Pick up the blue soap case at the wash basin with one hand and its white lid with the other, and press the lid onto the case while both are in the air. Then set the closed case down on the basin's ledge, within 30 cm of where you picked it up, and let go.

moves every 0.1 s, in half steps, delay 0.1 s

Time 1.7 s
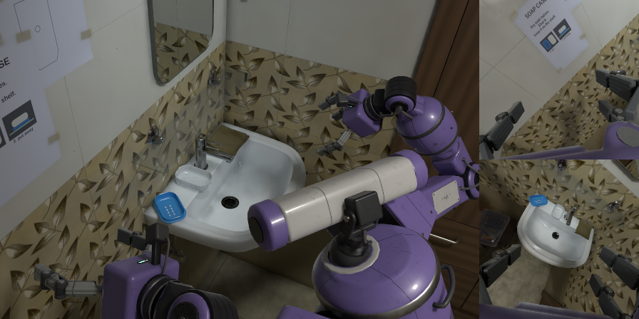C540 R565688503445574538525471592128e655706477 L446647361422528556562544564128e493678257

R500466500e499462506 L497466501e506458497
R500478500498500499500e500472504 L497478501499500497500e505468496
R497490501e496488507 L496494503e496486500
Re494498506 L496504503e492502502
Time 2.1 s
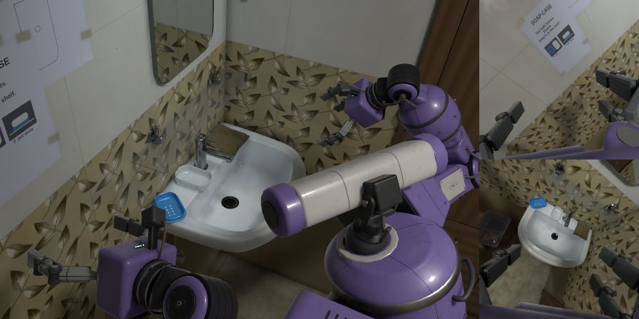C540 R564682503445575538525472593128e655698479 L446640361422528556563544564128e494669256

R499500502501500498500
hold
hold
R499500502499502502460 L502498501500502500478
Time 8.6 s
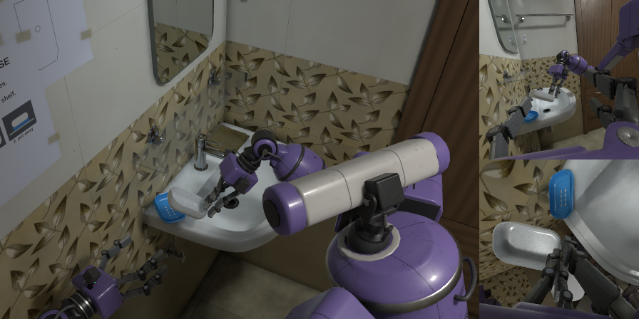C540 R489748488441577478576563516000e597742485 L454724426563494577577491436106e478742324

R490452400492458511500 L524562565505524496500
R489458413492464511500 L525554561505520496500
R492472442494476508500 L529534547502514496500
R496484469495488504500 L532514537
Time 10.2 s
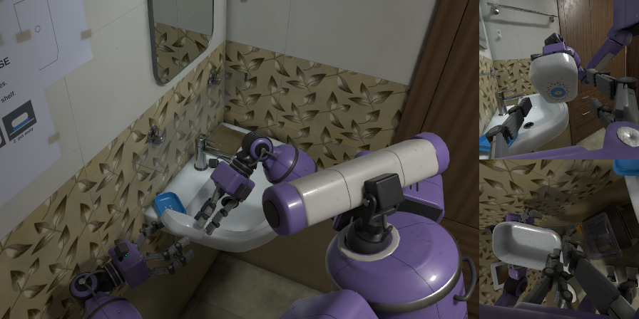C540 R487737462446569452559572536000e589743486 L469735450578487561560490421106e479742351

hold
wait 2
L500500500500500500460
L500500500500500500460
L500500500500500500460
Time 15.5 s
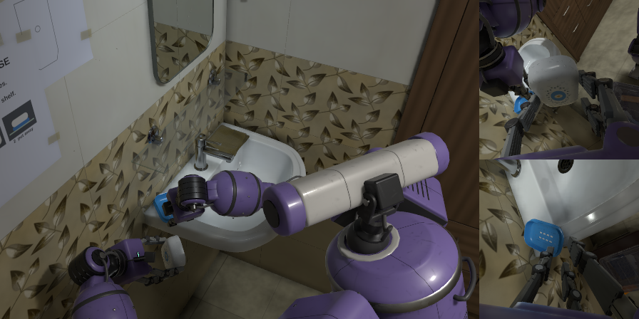C540 R466764493477586546538552423022e556736488 L462751443555560559536546419076e469733336

R495534518 L500500500
R495532513
R495526509
R497516505
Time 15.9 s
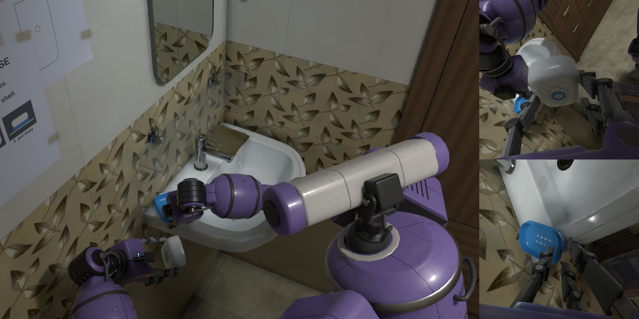C540 R464770497478586546538552423022e558737487 L462751443555560559536546419076e469733335

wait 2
R500500500
hold
R500500500500500500478
hold
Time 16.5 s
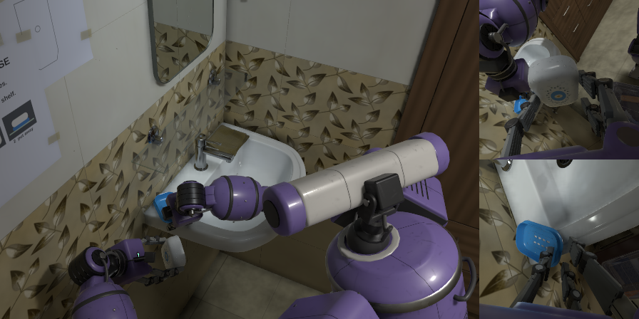C540 R464773497477586546538552423022e558738487 L462751443555560559536546419076e469733335

hold
hold
hold
hold
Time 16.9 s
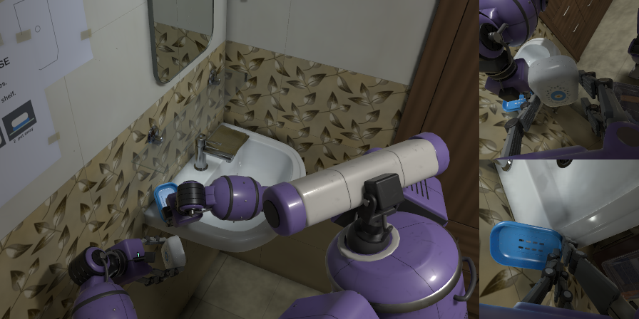C540 R464773497477586546538552423000e558738487 L462751443555560559536546419076e469733335

hold
hold
R502484496
R506468494 L501500503501500503500
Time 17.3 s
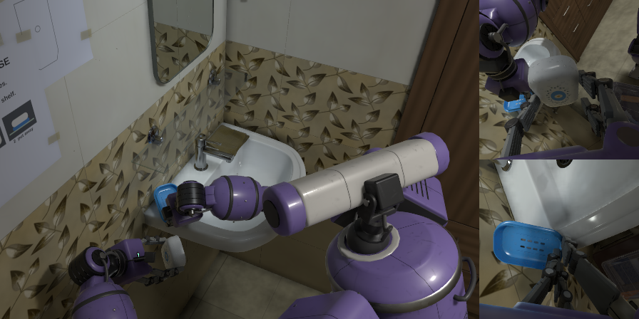C540 R464772497478586546538551423000e558738487 L462751443555560559536546419076e469733335

R513454498496494498500 L502502513501502512500
R525452509491486495500 L504508527503506524500
R538462531484476496500 L507512551505510541500
R547476548480468494500 L508516570507512556500
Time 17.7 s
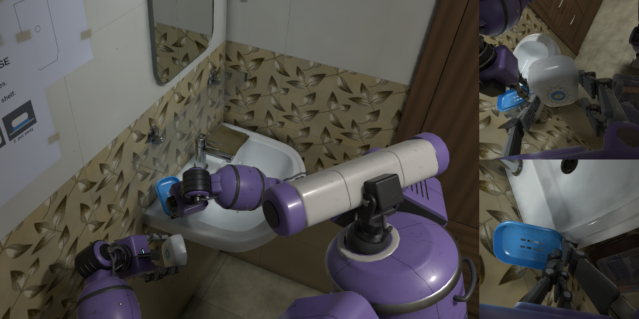C540 R467764497476587543542549424000e560735490 L462752446550564558530550419076e468732337

R550482556481464497500 L510518580506514562500
R552484555482462500500 L510518584505516564500e497482562
R553484553484462501500 L507518590502518564500e501480575
R553482553485462503500 L509518595498518564500
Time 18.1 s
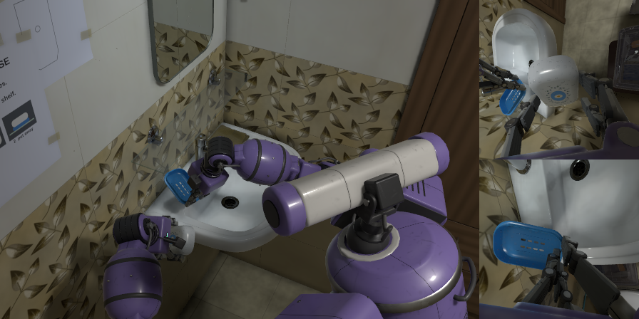C540 R477759508470593523563537432000e576728499 L464756462525579556496559419076e467728348

R555484554486462506500 L509520598496516563500
R556484552487462507500 L507520601493516564500
R557484551491464509500 L506520605490516562500
R558484549493464510500 L506520609486516561500e548456627
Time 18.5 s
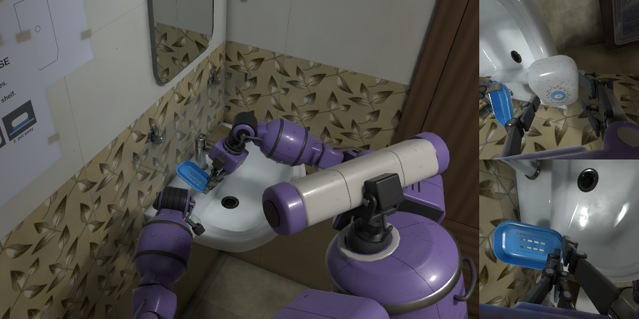C540 R491755521462592500581533451000e592720503 L465761486489585551456541421076e468721368

R556488548493464512500 L506520609483514559500e569454631
R552488543495468513500 L507520603481510553500e581442629
R540490532499476511500 L497522582486508540500e574440607
R526494519500484504500 L484526560490506527500e567452578
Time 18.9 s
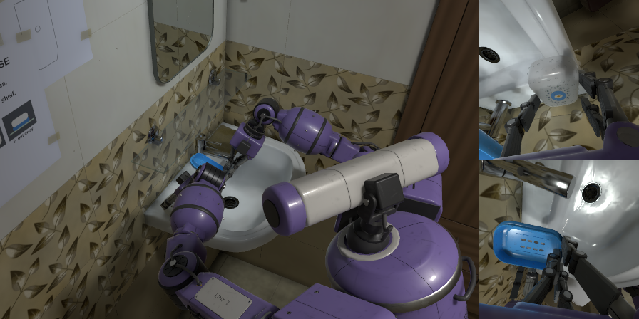C540 R502752531455588486587540471000e603717503 L466766509460582541437508423076e481710397

R511498508501492503500 L473524533e550476547
L475520516500500504500e531494523
L486514506e514500507
hold
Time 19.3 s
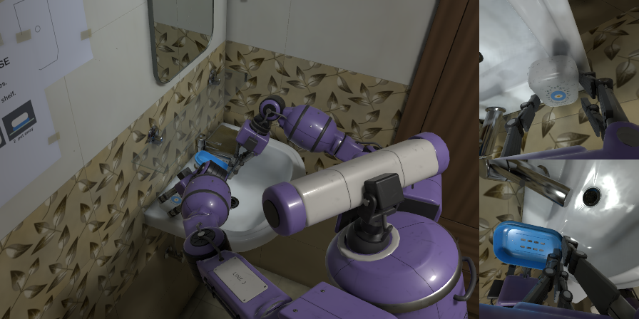C540 R505751533454587484588542475000e605716503 L461770516453579540435500424076e493703409

hold
R501500498
L498500499500500500531
R500500500
hold
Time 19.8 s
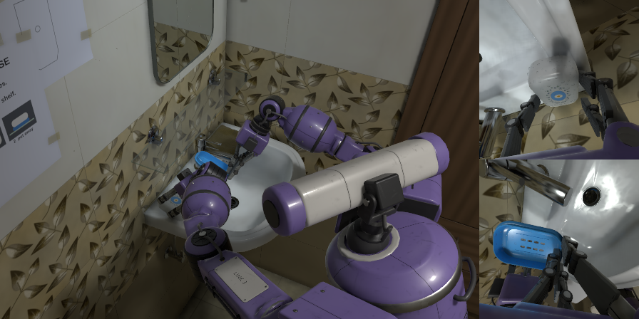C540 R505751533454587484588542475000e605716502 L461771516453579540436500424076e493703409

hold
hold
hold
L503498499
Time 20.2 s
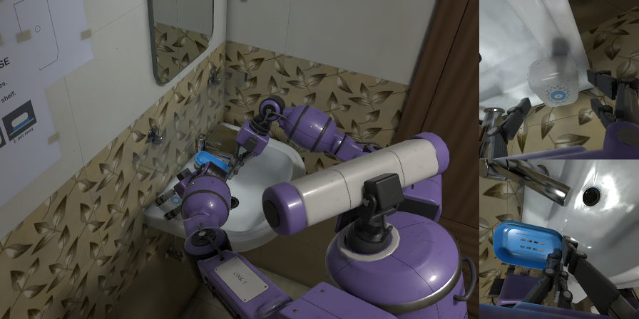C540 R505751533454587484588542475000e605716503 L461771516453579540435500424108e493703409

L512488495
R500500500500498500500 L522478489501500498500
R497500496501494503500 L534468479501502494500
R496500491503486506500 L538466466505504487500
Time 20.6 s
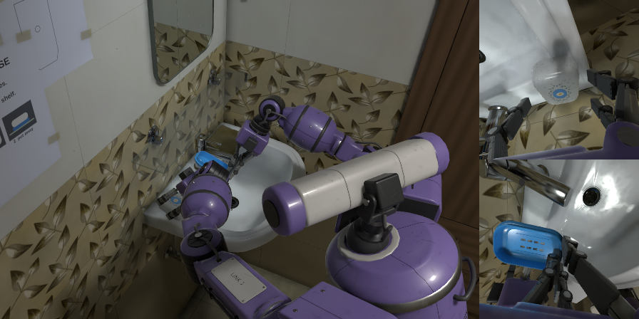C540 R505751533454587483588542475000e605716503 L463769515453579540435501424108e490703407

R493498483505470516500 L531486455510510469500
R489498474507454524500 L519510447515514454500
R486498470510448528500 L513520446518512444500
R486498470511448531500 L513518450518510440500e456558404
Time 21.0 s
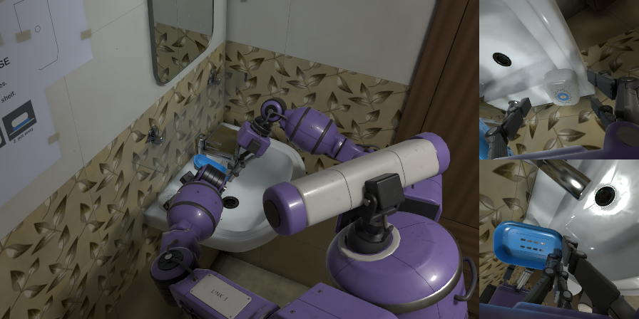C540 R503751529449582476585552497000e605719501 L471765506473583549433520429108e475706393

R488498471512450533500 L513512455518506440500e474558412
R489500469513450536500 L513508455519502438500e486556420
R486496470514452537500 L514498457518500437500e496554430
R486498470514456537500 L514498460518498437500
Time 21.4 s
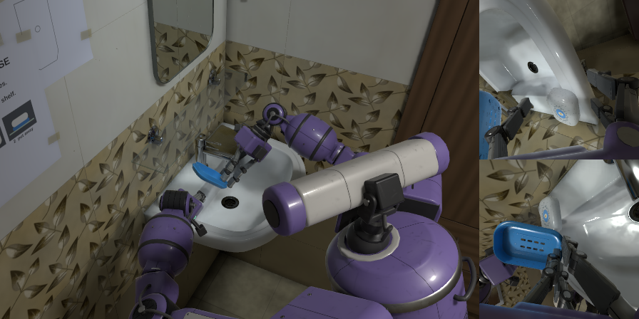C540 R501751523442571461564570532000e603724498 L474768495512578561448557437108e469718373

R488498471515458540500 L514490465519496438500
R490498472516460542500e480536478 L515484467519496438500
R488498471515462544500 L516480470519496438500
R488498471515464544500 L517478473523496440500
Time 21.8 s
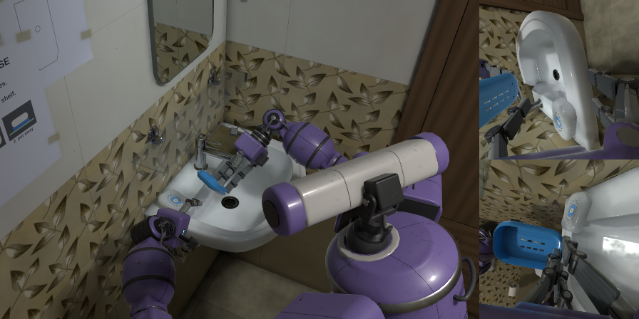C540 R498750516437558449527579556000e600731494 L477765487542556571482582446108e472730361

R488498471518466543500 L519474474525498441500
R487498473517468545500 L521468477528502442500
R489498474516470547500 L520462479531504446500
R489498474516474547500 L521460482532506449500
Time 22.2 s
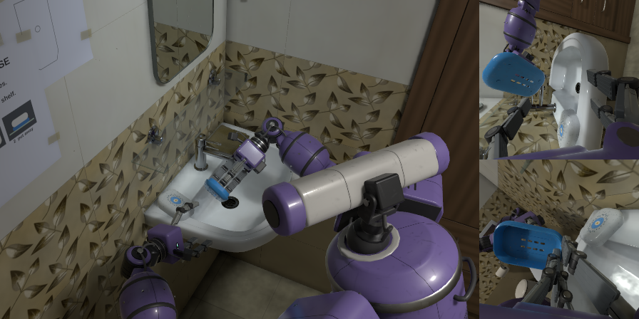C540 R496750511435545439490575566000e595737490 L481760482557525579517590460108e482742357

R491498475517476545500 L522458484533508454500
R492498477515480540500e475524480 L525460491531508462500
R493498483508486527500 L528468508523506474500
R496500491503492515500 L528476519512504486500
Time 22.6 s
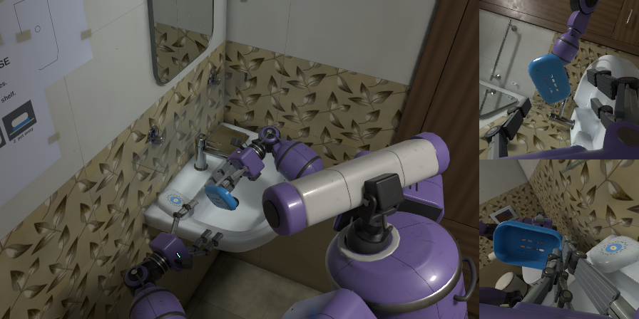C540 R493749504434528430451554568000e590743486 L486750478562480576550585482108e492749361

L518484514506502494500
R500500500502500501500 L506496506
L500502500
hold
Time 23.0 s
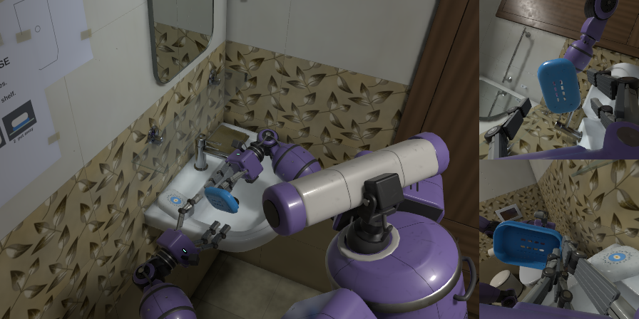C540 R493749503435525428445549567000e589744485 L490747481562471573555582486108e495749365

L502500501
L508496511499502502500
L517494520496502503500
L521490525
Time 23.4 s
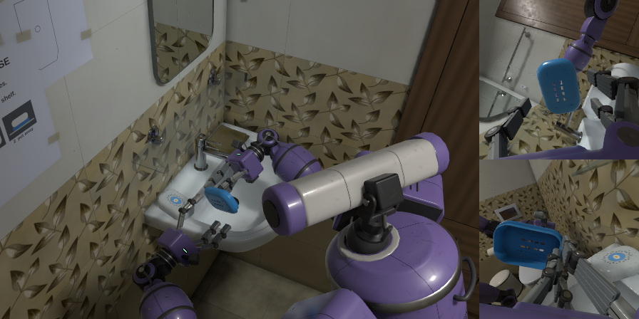C540 R493749503435525428445549567000e589744485 L490747482562471573555582485108e495749366

L521490525
L518492521
L514494516
L507496508
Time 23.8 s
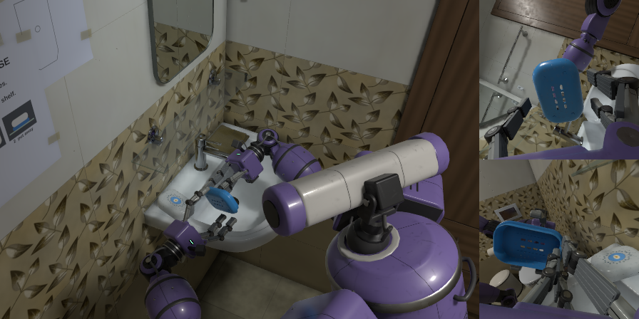C540 R493749503435525428445549567000e589744485 L494745486563473573554583484108e496748369

hold
hold
hold
L500500500500500500460
L500500500500500500460
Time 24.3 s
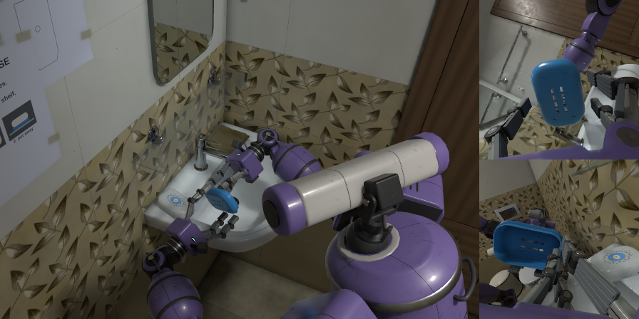C540 R493749503435525428445549567000e589744485 L496744488563473573554583484108e497748369

L500500500500500500460
hold
L500500500500500500460
L500500500500500500472
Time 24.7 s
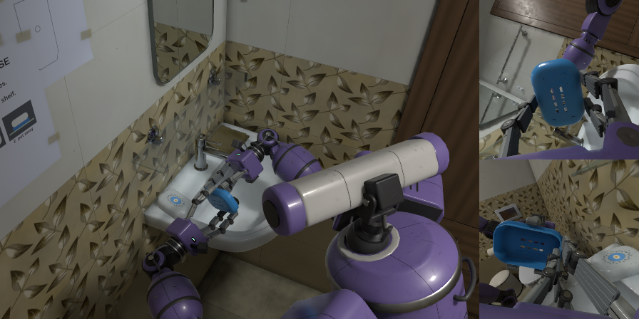C540 R493749503435525428445549567000e589744485 L496744488563473573554583484083e497748369

hold
hold
hold
hold
R500500500500500500522
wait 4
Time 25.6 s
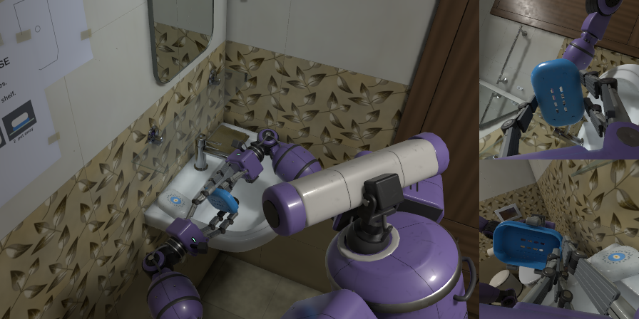C540 R493749503435525428445549567005e589744485 L496744488563473573554583484082e497748369

hold
hold
hold
R504500502
R507498508
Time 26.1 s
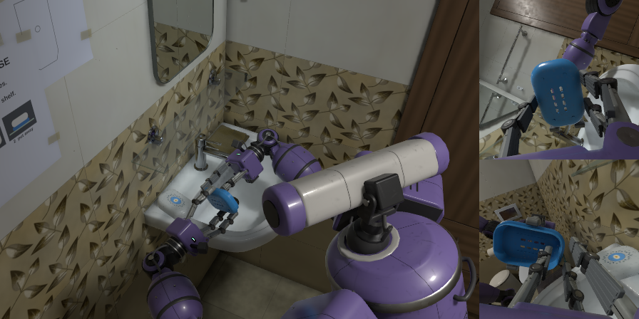C540 R493749503435525428445549567028e589744485 L496744488563473573554583484082e497748369

R514494516
R520492522
R517494518
R509496509
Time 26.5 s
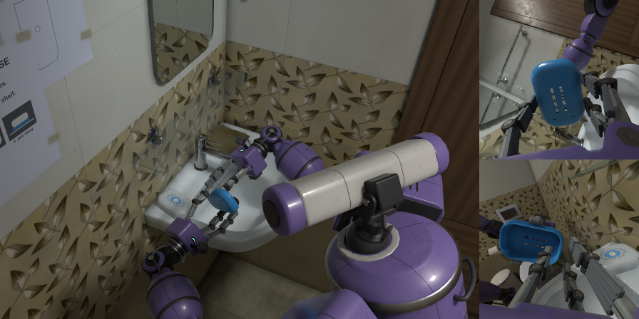C540 R496748507435525428445549567028e590742487 L496744488563473573554583484082e497748369

hold
hold
R503500506510498503540 L491504491
R504500514523496503540 L483506480501500498500
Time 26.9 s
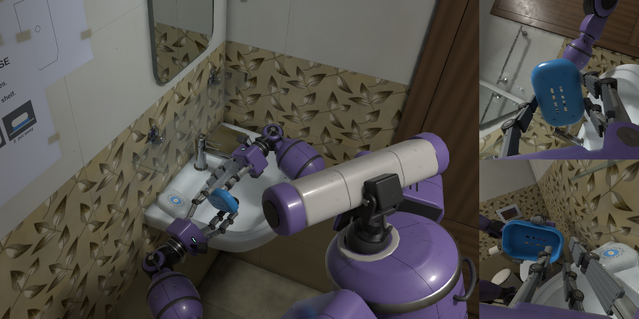C540 R497748508435526428445548568028e590742487 L495744488563473573554583484082e497748369

R494504511538492504540 L481506476502498496500
R480510503553490507540 L483502480502496496500
R473512499561486509540 L485500481503496495500
R473512499565480510540e494488511 L487502482503496495500
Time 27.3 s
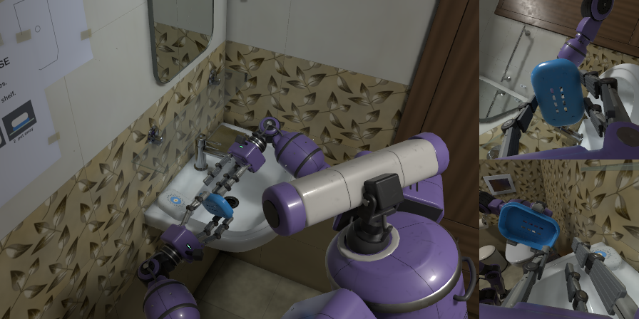C540 R494749509438545436438522575047e591739490 L492745483561471574556581486082e496749366

R475512500565476510540 L487502482505496496500
R474514502565472510534 L484502483505496496500
R475514500565468510500 L484502483503496495500
R475512500563466509500 L487500482503496495500
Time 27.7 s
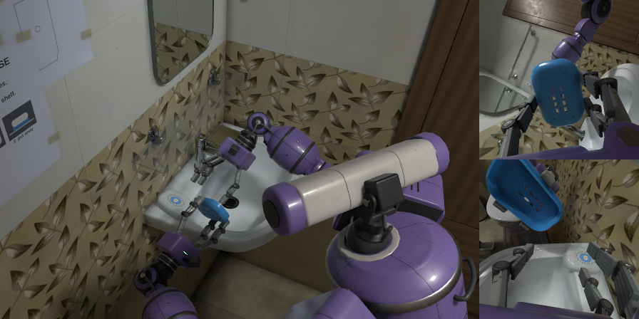C540 R489752510444568453424481562102e590735493 L489746479557467575560580490082e498751363

R477510501562464508500 L487500482503496495500
R477510501562462508500e494486511 L487502482
R478510502562462506500e494486511 L486502484503498495500
R479510500562460503500e498482512 L484500483505496496500
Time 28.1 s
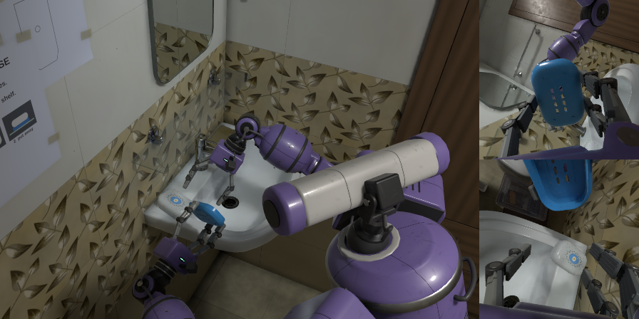C540 R483754510450583474414455522103e589731496 L486746475554464576562578493082e499753360

R479510500560460502500e497480514 L485502481505496496500
R478510502559460500500e497480514 L487502482503496495500
R480510503560460498500e495480513 L487504482503496495500
R480508503560460498500e495480513 L485500481503496495500
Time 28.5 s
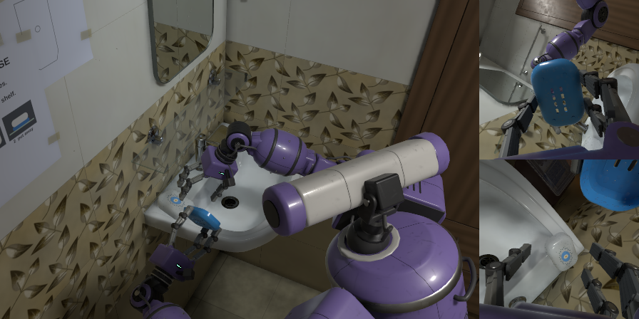C540 R479757510454589499415455473103e588727499 L483747471550459576566575497082e500755357

R480510503560462493500e492482511 L485500481503496495500
R480510503561464492500e488484510 L485502481505496496500
R480506503557466491500e486486509 L484500483505496496500
R480512503549472492500 L488502485502496496500
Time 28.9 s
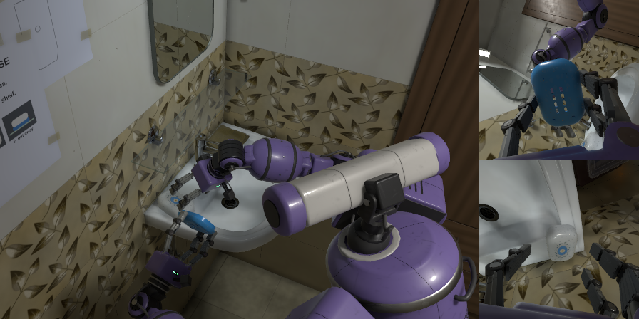C540 R474759511454585527427481434103e586723502 L479747467546456577568573501082e501756355

R475516509535482494500 L492502489501498498500
R471520512518490496500 L497500494501500498500
R480514508507496499500 L498500499501500498500
hold
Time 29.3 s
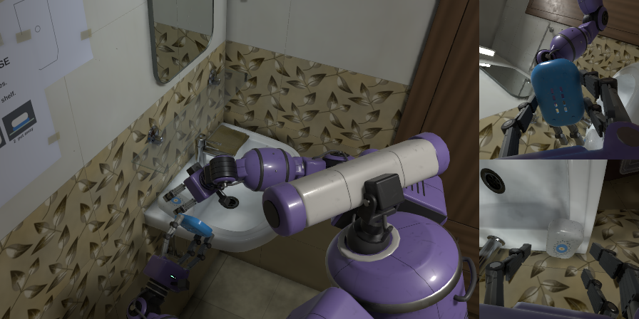C540 R470762512453579539435500424103e581722502 L478747465545454577569572502082e502757353

hold
R502500501
R499502502
R490514506
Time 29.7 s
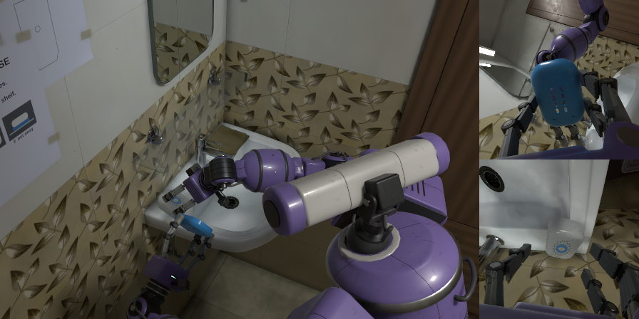C540 R469763512453579540436500423103e580723502 L478747465544454577570572503082e502757353

R481524510
R477530513
R477528513500498500500
R481526510
